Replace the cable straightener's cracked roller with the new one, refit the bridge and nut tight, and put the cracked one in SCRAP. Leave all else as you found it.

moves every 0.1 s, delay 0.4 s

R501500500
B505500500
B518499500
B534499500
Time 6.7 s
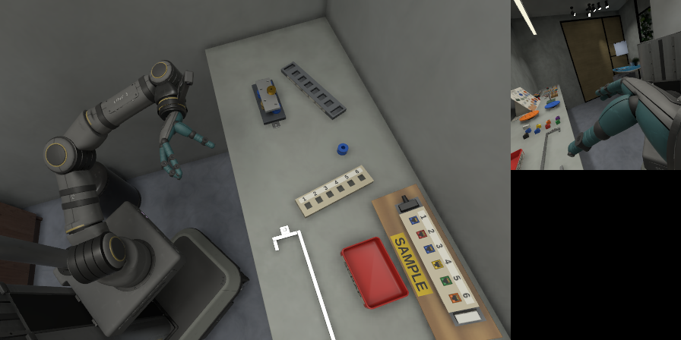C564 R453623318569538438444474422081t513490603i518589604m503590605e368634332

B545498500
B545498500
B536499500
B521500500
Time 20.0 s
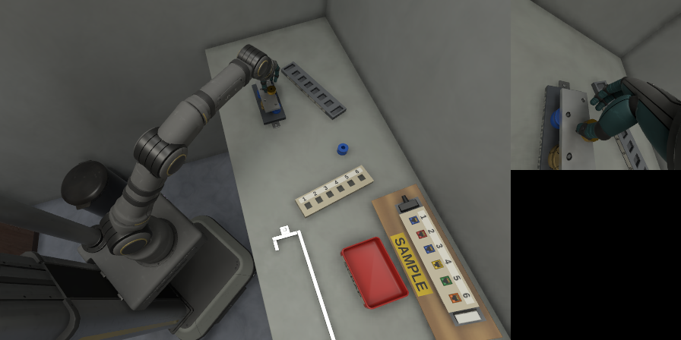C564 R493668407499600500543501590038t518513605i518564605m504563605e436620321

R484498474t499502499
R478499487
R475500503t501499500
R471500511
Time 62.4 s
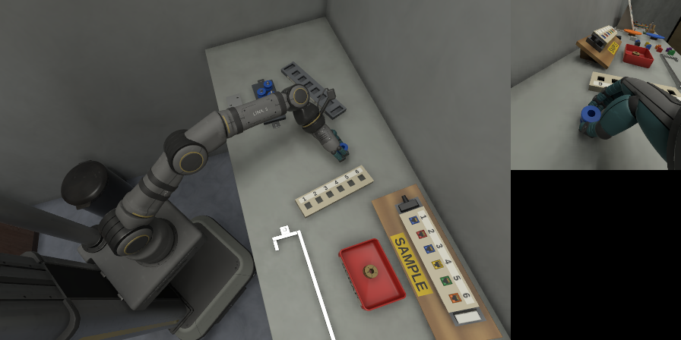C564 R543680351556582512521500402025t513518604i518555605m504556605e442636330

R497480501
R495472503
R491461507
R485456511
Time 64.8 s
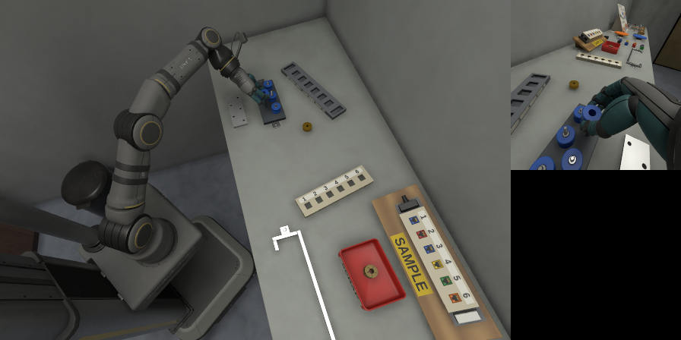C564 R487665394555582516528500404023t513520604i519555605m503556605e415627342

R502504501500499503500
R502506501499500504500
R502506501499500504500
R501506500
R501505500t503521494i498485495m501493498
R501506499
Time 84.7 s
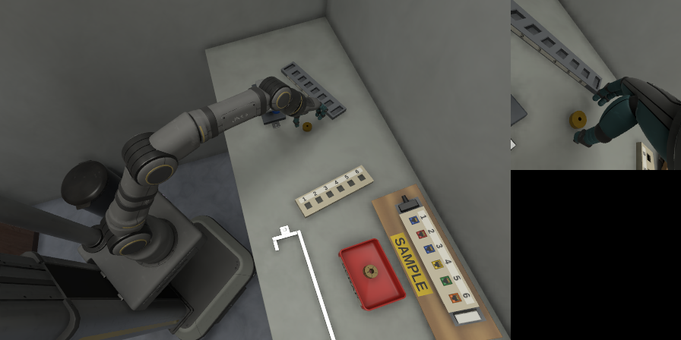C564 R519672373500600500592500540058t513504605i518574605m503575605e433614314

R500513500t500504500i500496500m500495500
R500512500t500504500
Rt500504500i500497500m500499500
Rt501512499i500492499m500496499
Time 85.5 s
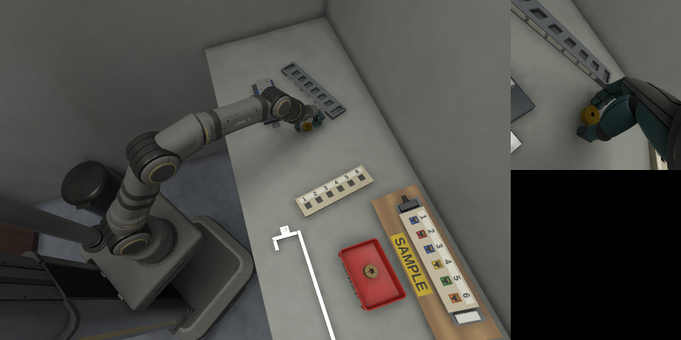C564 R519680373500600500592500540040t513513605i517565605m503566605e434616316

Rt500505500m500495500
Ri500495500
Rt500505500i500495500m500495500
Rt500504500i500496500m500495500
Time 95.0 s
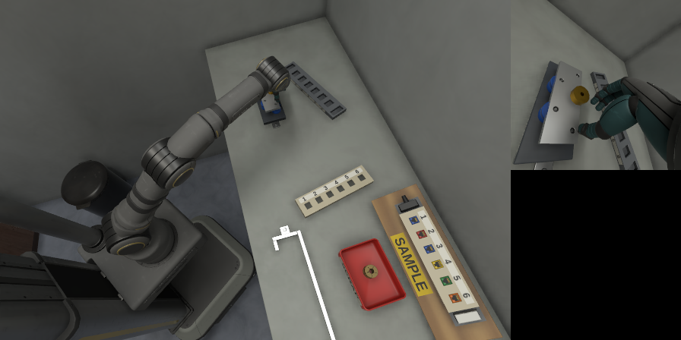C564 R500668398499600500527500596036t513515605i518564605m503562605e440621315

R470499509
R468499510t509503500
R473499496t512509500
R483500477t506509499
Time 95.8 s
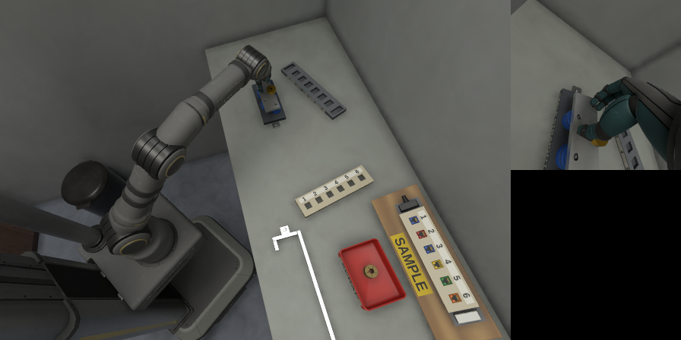C564 R486668407500600500527500596036t514514604i518563605m503563605e435619320

R537501487
R537501487m498491499
R531501502m499491499
R520500522i499490500m500498500
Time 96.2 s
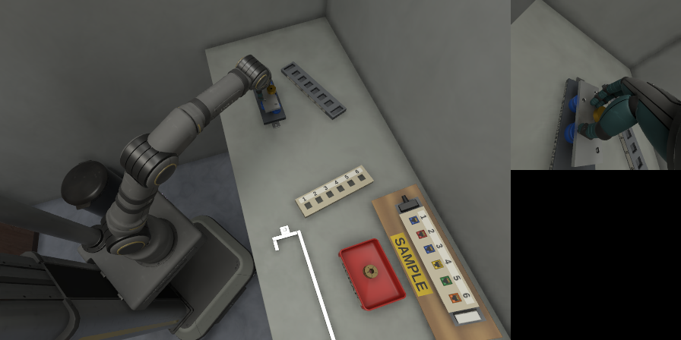C564 R488668400500600500526500597039t513515605i518563605m505569606e434614314

R509501525i500497500
Ri500499500m500502500
Ri500501500
hold
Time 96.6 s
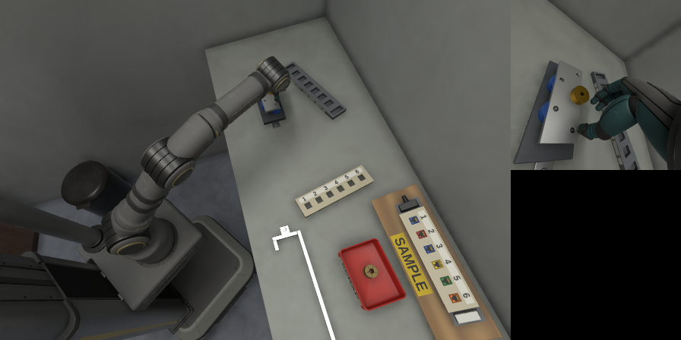C564 R500668398500600500527500596036t513515605i518564605m503562605e440621315

Ri500501500
R499499501
R492499505
R484500510
R477500510
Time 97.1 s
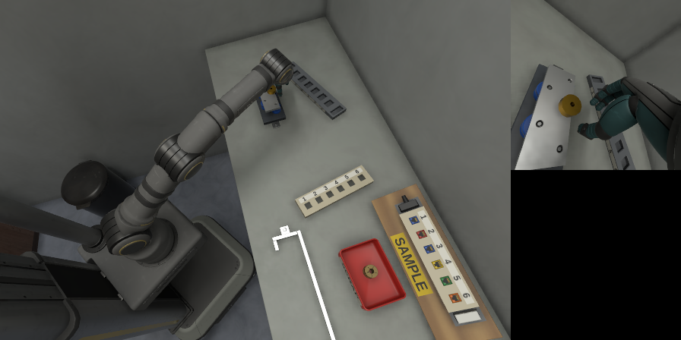C564 R502668403500600500527500596036t513515605i518563605m503564605e443628322

R473500508
R470499509
R468499510t509503501
R473499496t511510500
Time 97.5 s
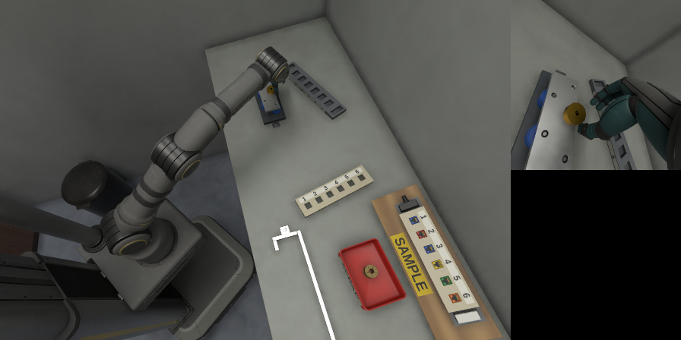C564 R498669406500600500527500596036t512515605i518563605m503564605e441627322

R484500477
R496499470t500502500
R507500477
R520500487
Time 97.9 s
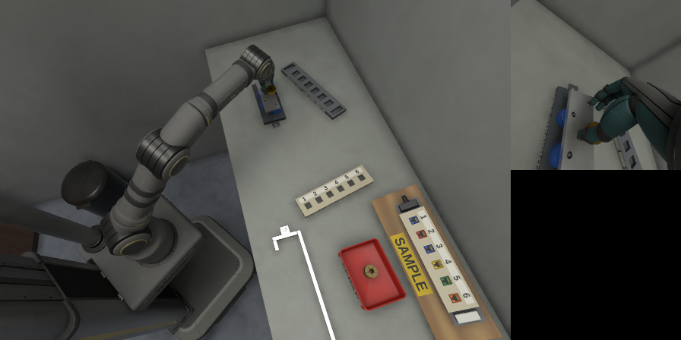C564 R488668408500600500527500596040t512512605i518563605m503564605e437621321

R530500491
R537501488m499496499
R536501487m498490499
R530501502m499492499
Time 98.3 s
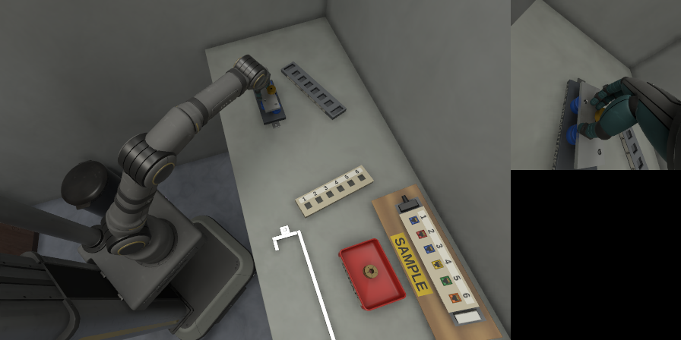C564 R486668400500600500527500596037t514515605i518563605m504565606e433614314

R518500522i499490499m500498500
R501501530i500497500m500501500
R487501523i500499500
R478499513i500501500
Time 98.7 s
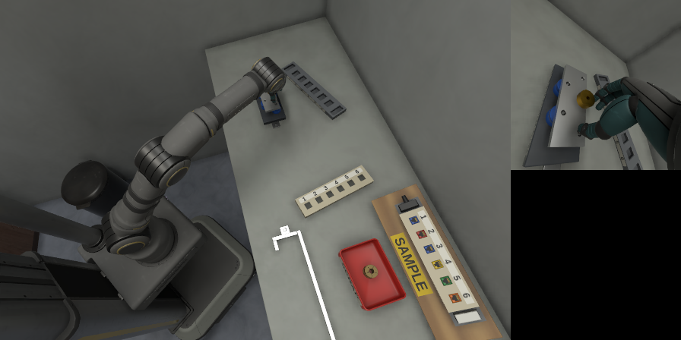C564 R498668396500600500527500596038t513515605i518568606m503563605e438619314

R474499508
R470499510
R468499510t508503500
R473499496t511510500
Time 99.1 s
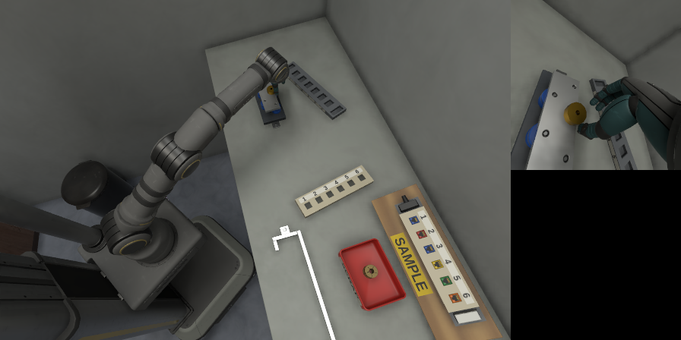C564 R498669405500600499527501596035t512515605i518563605m503563605e441627322

R484500476t505508499
R496499470t500502500
R507500477
R520500487
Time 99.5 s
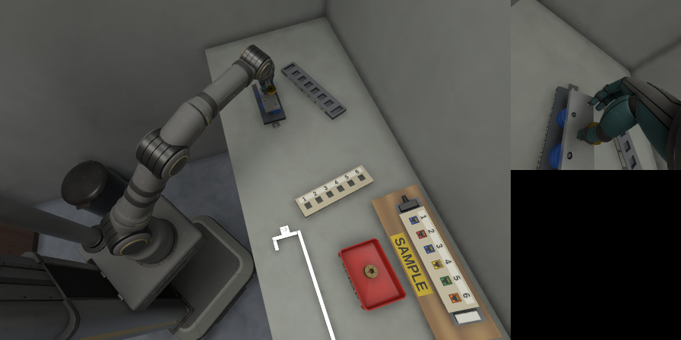C564 R488669409500600500527500596039t512512605i518563605m503563605e436621321

R530501490
R537501487
R536501487m499491499
R530501502i498492500m500492499
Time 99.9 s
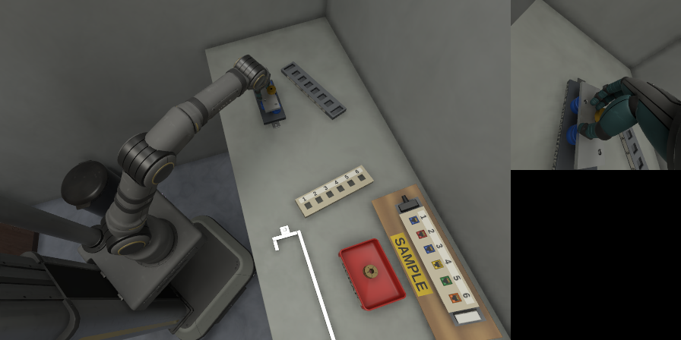C564 R486668400500600500527500596036t513515604i518563605m504565605e433614314

R519500522i499490500m500498500
R501501530i500497500
R487501524i500500499m500501500
R477499514i500501500m500501500
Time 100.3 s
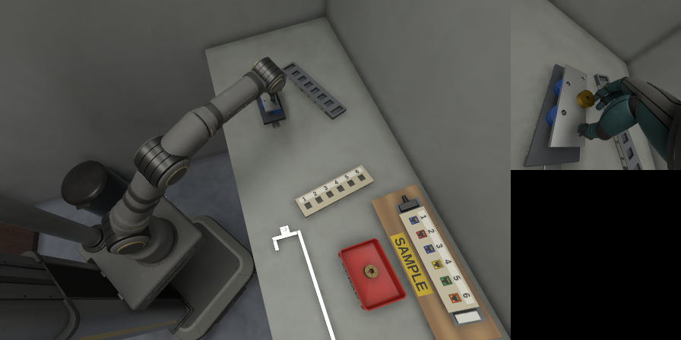C564 R498669396500600500527500596038t513515605i518568605m503564605e438618315

R474499508
R470499509
R468499510t509504500
R473499496t511510500
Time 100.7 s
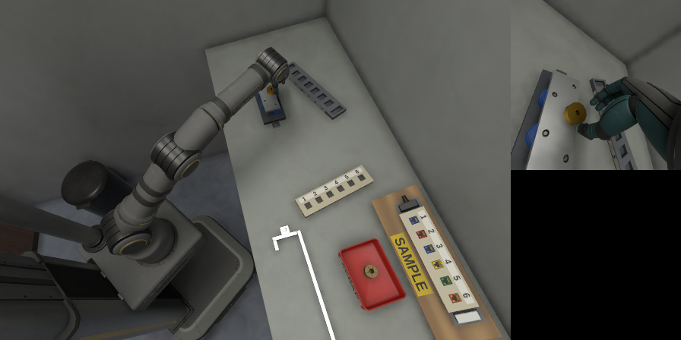C564 R498669405500600499527501596035t512515605i518563605m503563605e441627322

R483500476
R496499470t500502500
R507500477
R520501487t498499500
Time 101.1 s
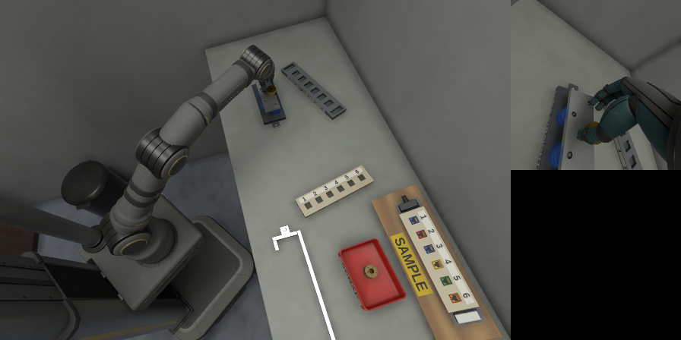C564 R488669409500600500527500596039t512512604i518563605m503563605e436621321

R529501491
R538501487
R537501487m498491498
R530501502m499492498
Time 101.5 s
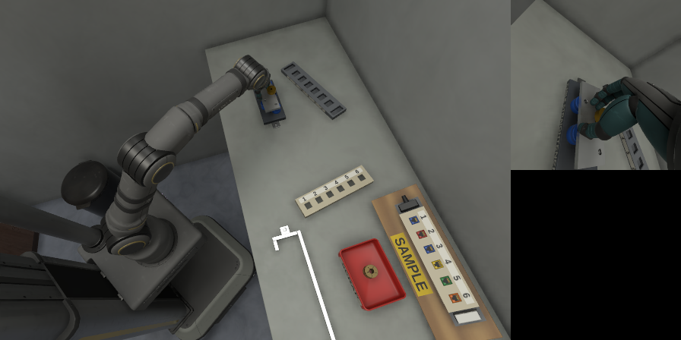C564 R486669400500600500527500596036t514516604i518563605m504565606e432614314

R519500521i499490499m500498499
R509500524i500497500m500501501
R504500513i500499500
Ri500501500
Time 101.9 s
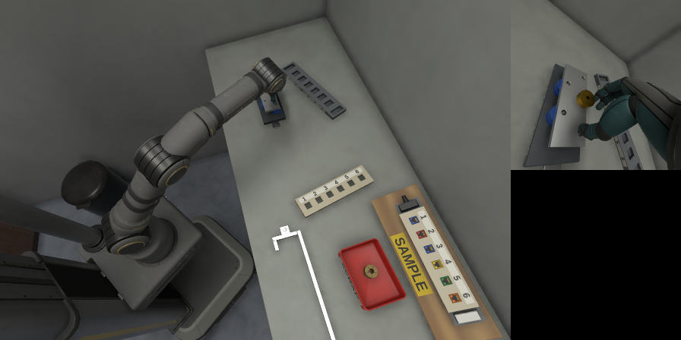C564 R498669397500600500527500596038t513515604i518567606m503564605e438618315

Ri500501500
hold
R499500500
R492500505
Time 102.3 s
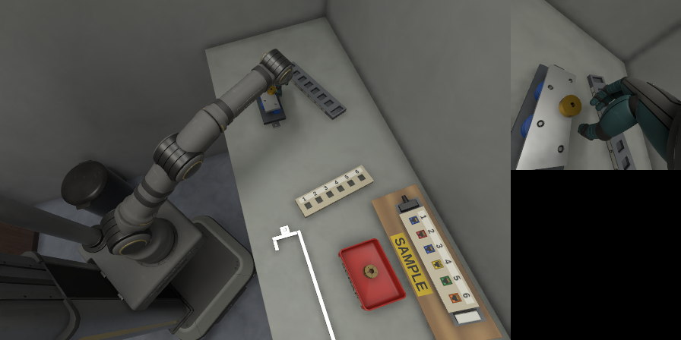C564 R502669403500600500527501596036t513515604i518562605m503564606e442628322

R484500510
R477500511
R473500508
R470500509
R468499510t510504501
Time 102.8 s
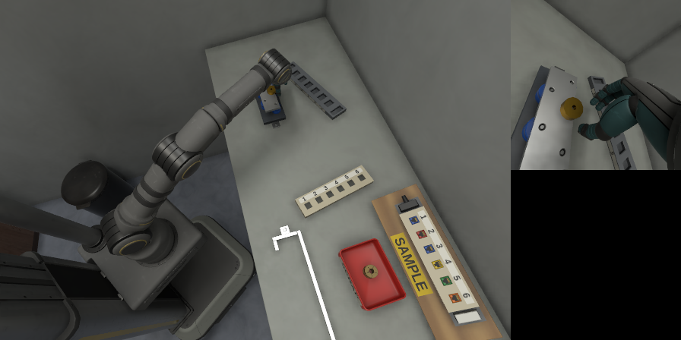C564 R500669404500600500527500596036t513515604i518563605m503564606e442627322

R474499496t512510501e488480485
R484500476t506508500
R496499470t500502500
R507500478
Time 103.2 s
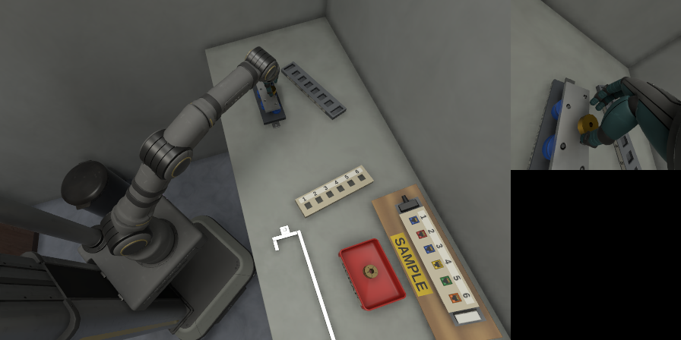C564 R491669407500600500527500596045t507506604i518563605m503564606e438622321

R519500487t498499500
R529500490
R537500487m499497499
R537501487m498490498
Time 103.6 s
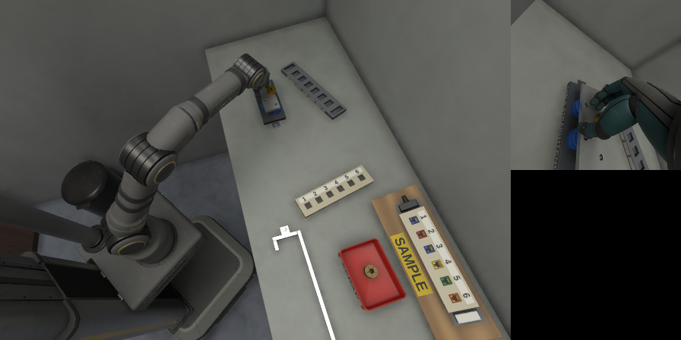C564 R485669401500600500527500596035t515516604i518563605m503564606e433614315

R531501502m499491498
R519500522i498490499m500497499
R501501530i499497500m500501500
R487501523
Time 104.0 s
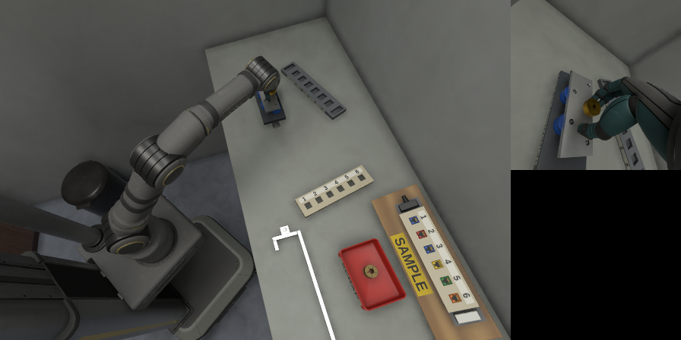C564 R494669398500600500526500597043t513515604i520573606m504567606e437617314

R477499513i500501500
R474499508
R470499510
R469499511500499501500t509503500
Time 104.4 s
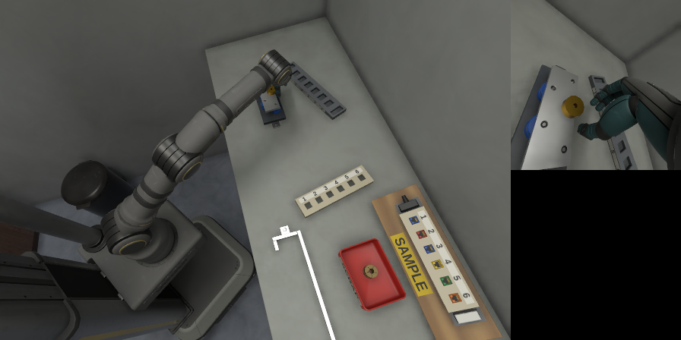C564 R500669404499600499527501596035t513515604i517563605m503563605e442627321

R475499500500492501500t514507501
R490499484500485500500t512512500
R510499479500480500500t502504500
R520499487500480500500t498500500
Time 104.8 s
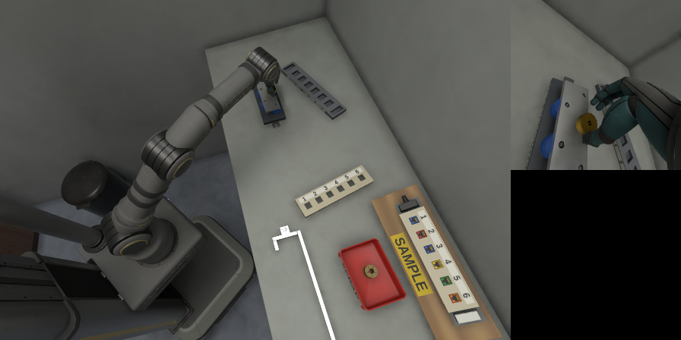C564 R492669407500600499527501596045t501506603i517563605m503563605e438622321

R518501495500486501500
R510501498
hold
hold
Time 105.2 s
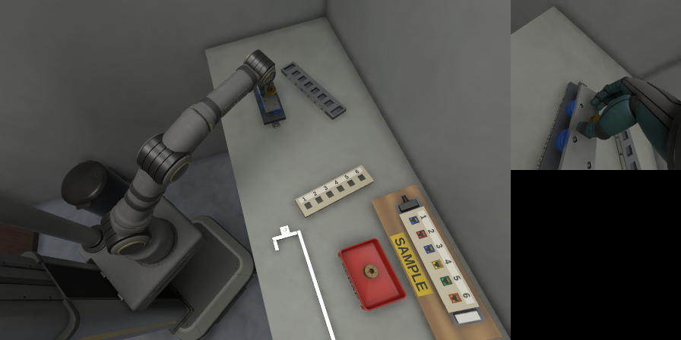C564 R489669403500600499508501600035t515516604i517563605m503563605e438620317

hold
Rt500505500i501496500m500496500
hold
Ri500496500m500496500
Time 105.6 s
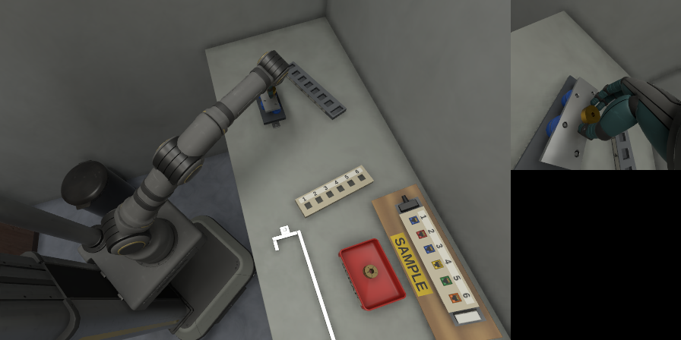C564 R493669403499600499499501600036t513515604i517563605m503563605e443626319

Rt500504500i500496500m500496500
Rt500499500i500496500m500496500
Ri500496500m500496500
Ri500501500m500498500
Rt500512497i499494498m500497499
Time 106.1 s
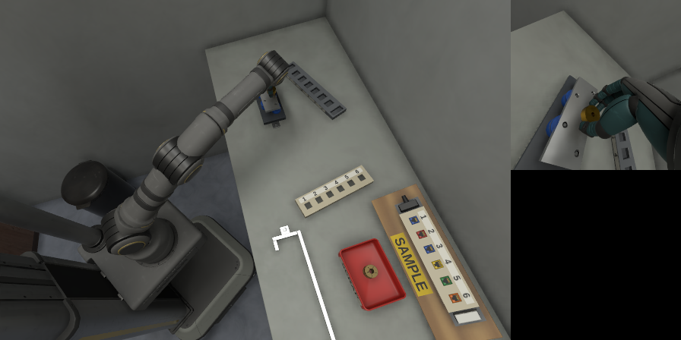C564 R493669402499600499499501600028t513519604i518559605m503559605e443626319

Rt502524493i499486496m500494498
Rt503532488i499480493m501490496
R501499500501504499500t502523492i500486495m501492497
R501499500501510499500t501521493
R501499500501516499500t501524491i499485495
R501499500501518500500t501521493i499487496m500493497
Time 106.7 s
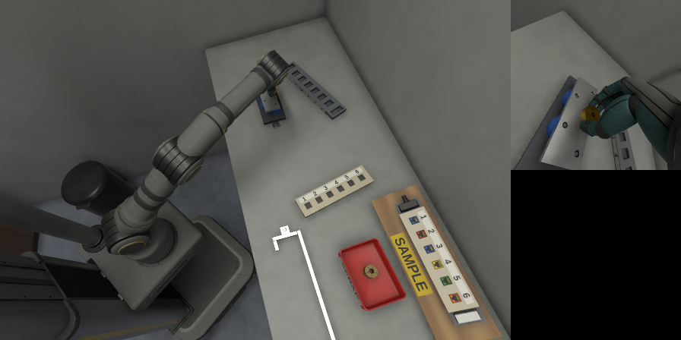C564 R492669403499600499499501600022t513521604i517556605m503556605e443626319

R501499500500519500500t502525491i499485495m500492497
R502499500500519500500t502521493i499487496m500493497
R502499500500516500500t502520493i498488496
Rt503523492i498487495m500492497
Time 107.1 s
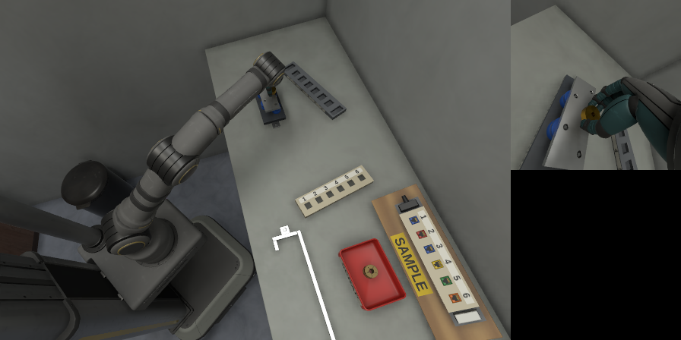C564 R492669403500600500510500600021t513522604i518555605m504556605e441623318

Rt503526490i499484494m500491496
Rt503529488i499482493m500490496
hold
hold
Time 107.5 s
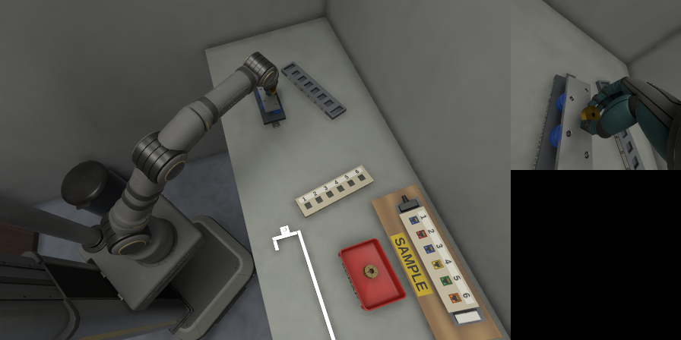C564 R492669403500600500532500595021t513522604i518555605m504556605e436618317

R501499499500507500500
R501499499500515500500
R501499500500519500500
R502499500500520500500
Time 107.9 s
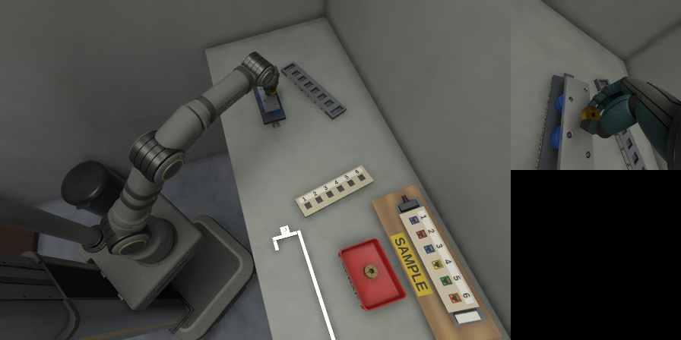C564 R492669403500600500535500594021t513522604i518555605m503556605e435618318

R502499499500520500500t503525490i499484494m500491496
R502500499500520499500t503528488i499482493m501490496
R501499499500520499500
R502499499500520500500
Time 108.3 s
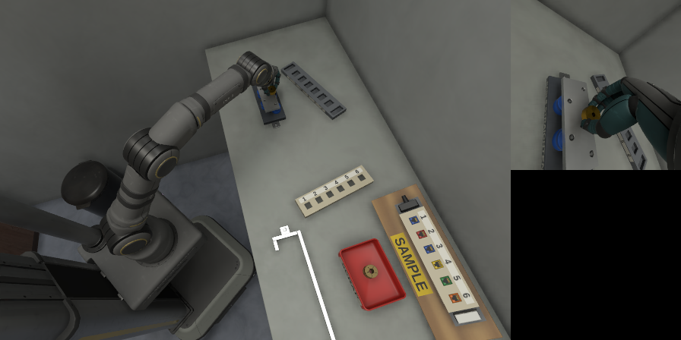C564 R492669403500600500548500588020t513523604i518555605m503556605e432616318

R502499499500521500500
R503499498500521500500
R503499498500521500500
R503499497500520500500t509528488i499484493m499488495
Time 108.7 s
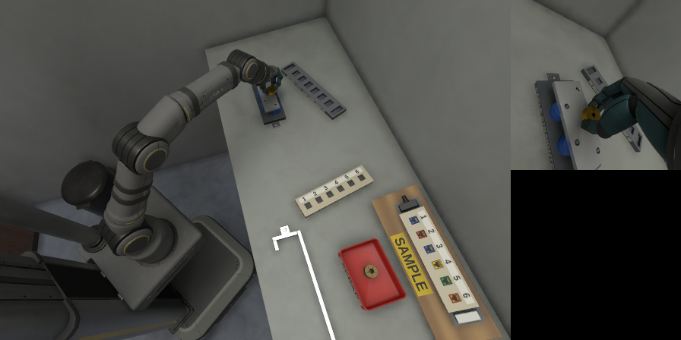C564 R492669403500600500568500573020t512523604i518555605m504557605e427614321

R503499497500514499500
hold
Rt511528488i498486494m500487495
R503499496499501500500
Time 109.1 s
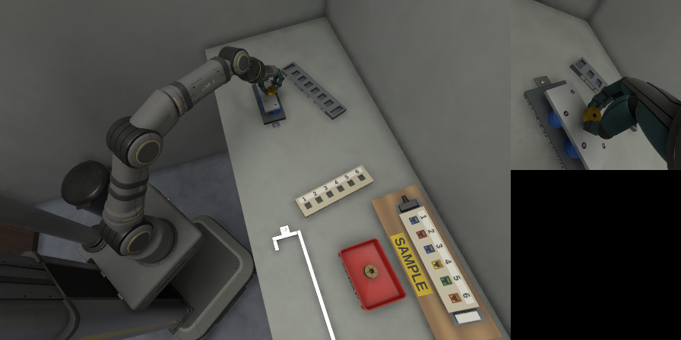C564 R492669404500600501584500553020t508523603i518553604m505557605e423614325

hold
Rt511528488
R501499499500500500500
hold
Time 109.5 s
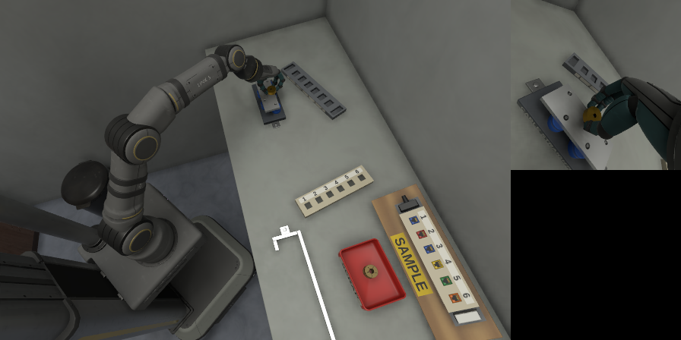C564 R492669404501600501590499543020t508523603i519552604m504558605e421615327

hold
Rt511528488
R501500499500500500500
hold
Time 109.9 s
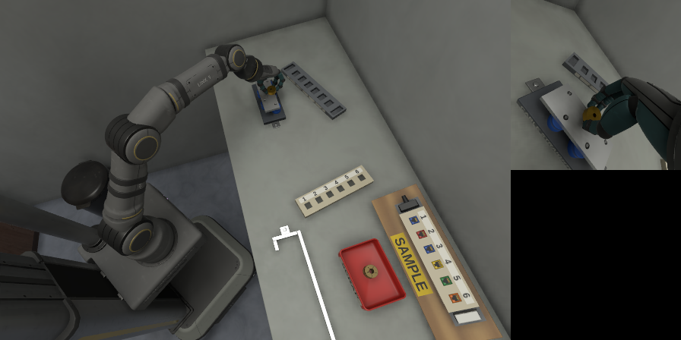C564 R492669404501600501590499544020t510523604i519553604m504558605e422615327

hold
hold
R501500500500500500500
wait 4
R501499499t506517495i498492498m500493498
R502499497499502501500t501502500i500499500m500499500
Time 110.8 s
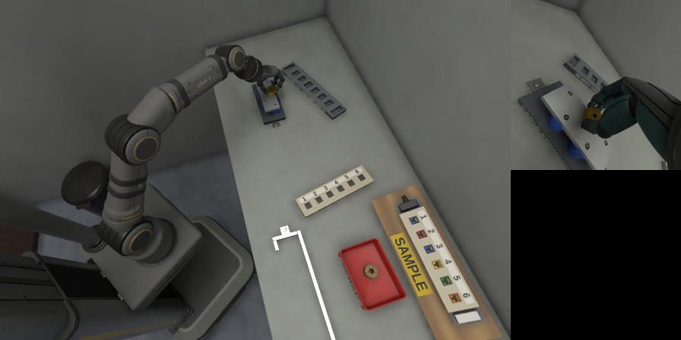C564 R492669404501600501589498545020t513523604i519552604m503557605e422615327

R503499496499503501500t500499500i500501500m500501500
Rt500499500i500501500m500501500
Rt500499499i500501499m500502499
Rt500498500i500501500m500503500
Rt500492500i499508500m500508500
R500500499t500485500i499516500m500512500
Rt500484500i498522500m500516500
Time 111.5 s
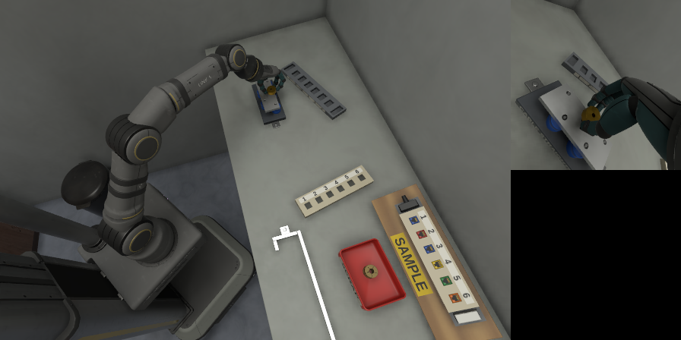C564 R493669403500600501590499543025t513520604i520555605m503559605e422615327

Rt500483500i499520500m500517500
Rt500484500i499516500m500518500
Rt500487499i500511499
hold
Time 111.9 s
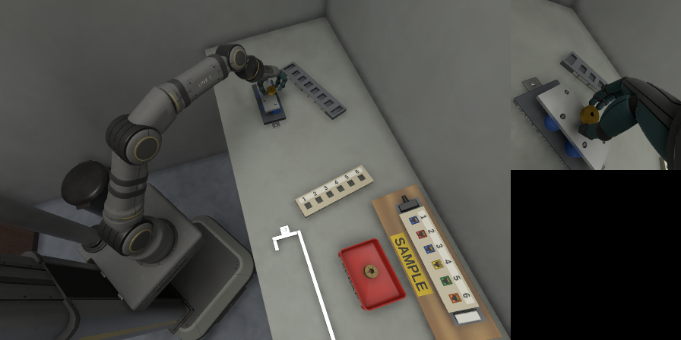C564 R493669403501600500590499543040t512513604i519564605m503567605e422615327

hold
hold
hold
hold
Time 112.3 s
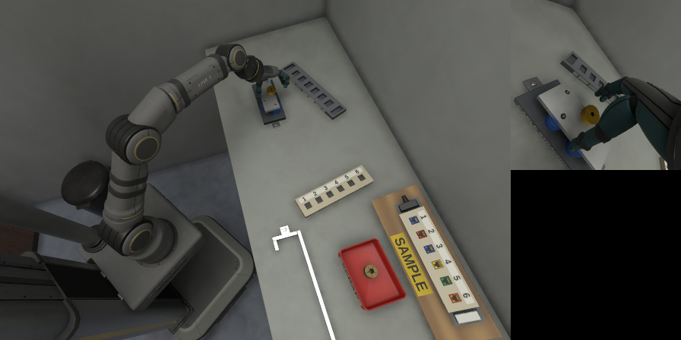C564 R493669403500600500590500543081t512493604i518587605m503588606e422615327

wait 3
R500496500
R500488500
R499479497502501501500
R496472493506504502500
R493470488511508503500
R490473484514510504500
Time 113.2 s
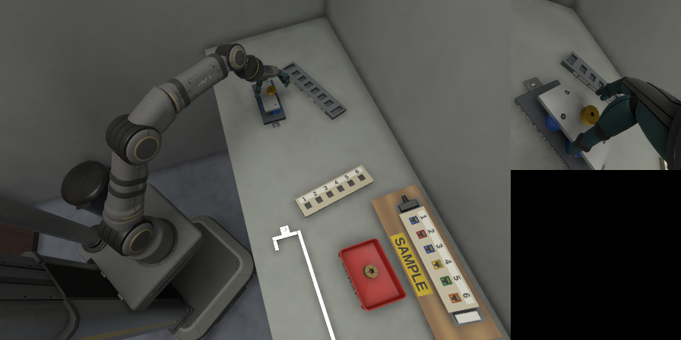C564 R493668403500600500590500543081t512490603i518589604m503589605e422615327

R489477482516511505500
R488479482516511505500
R488479482516512505500
R488479483516512505500
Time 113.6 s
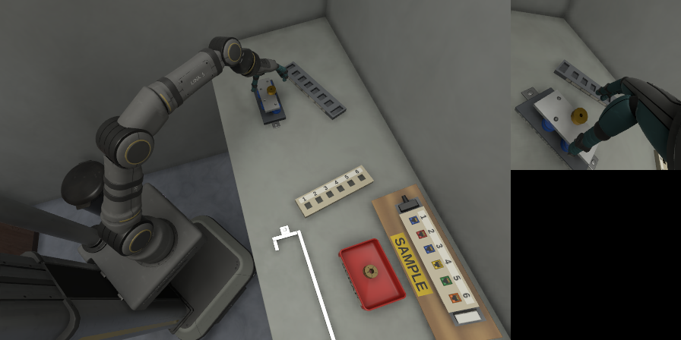C564 R491659400498600509593498537081t512490603i518589604m503589605e420612324

R489480483516511505500
R490483485514510504500
R491486487511508504500
R494490491508506503500
